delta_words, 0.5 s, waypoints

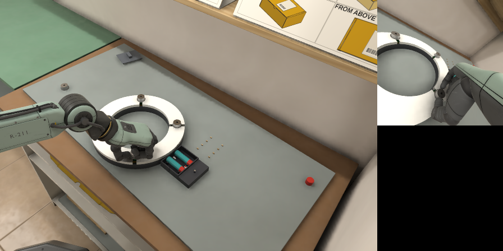R -120 701 546, 0 100 -1, 92 1 39, 15, tips 22 32 129, 23 80 131, 8 52 89, -13 48 80. Base. Camera 1510, 4 72 69, 100 -5 0

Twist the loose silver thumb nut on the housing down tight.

R right 1 down 1 away 1 ccw 32 open 1t500500500i499500500m500500500r500500500 B500500500
